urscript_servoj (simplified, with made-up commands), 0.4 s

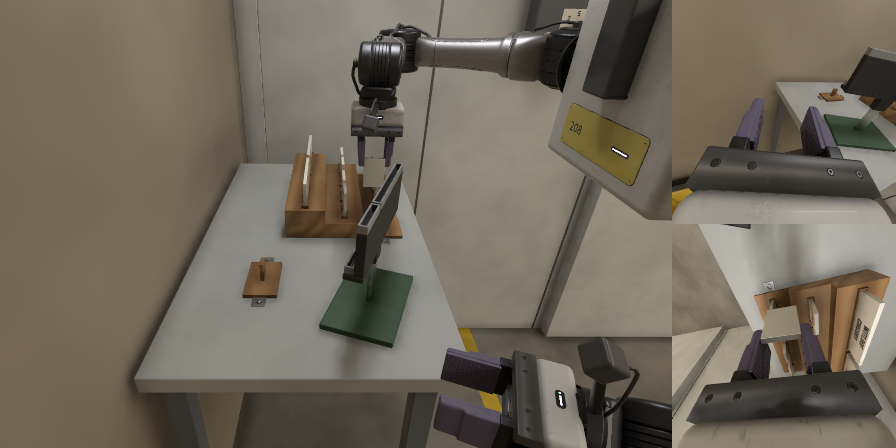R joints 86 40 -86 121 89 -93 -7, 428 -134 186, 0 0 -100, 100 -4 0, 39. L joints -30 36 20 130 82 -16 141, 400 367 143, 94 -35 1, -35 -94 0, 48. Torso joints 322. Base. Camera 523 624 474, -3 -87 -50, -100 2 2
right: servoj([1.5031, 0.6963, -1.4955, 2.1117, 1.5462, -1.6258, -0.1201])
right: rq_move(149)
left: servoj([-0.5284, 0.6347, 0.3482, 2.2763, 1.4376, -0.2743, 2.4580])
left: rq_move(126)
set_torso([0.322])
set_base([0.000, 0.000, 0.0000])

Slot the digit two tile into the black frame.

right: servoj([1.5564, 0.5196, -1.4759, 1.9726, 1.6000, -1.6528, -0.7582])
right: rq_move(255)
left: servoj([-0.5295, 0.6371, 0.3482, 2.2777, 1.4348, -0.2731, 2.4631])
